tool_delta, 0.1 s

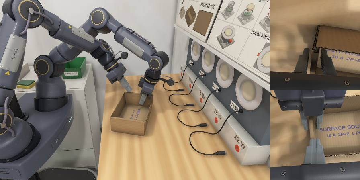R -34 424 766, 56 82 -14, -24 0 -97, 0. L 30 481 758, -28 95 16, -22 10 -97, 23. Base. Camera 517, -1 49 87, 100 1 0

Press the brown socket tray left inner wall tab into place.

R501502494500500500500 L500500496501500500517 B500500500
